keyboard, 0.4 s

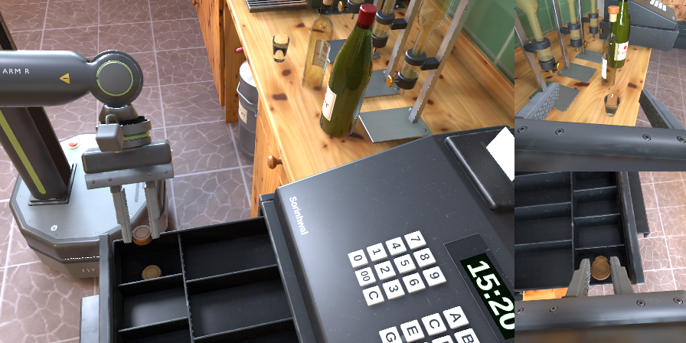R -136 515 310, 13 79 -60, -98 0 -22, 27. L 57 458 985, 55 31 -78, -83 7 -56, 110. Camera 631, 4 77 63, 100 -5 0

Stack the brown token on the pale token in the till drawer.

R> d6 f29 s21 i4 j1 x26
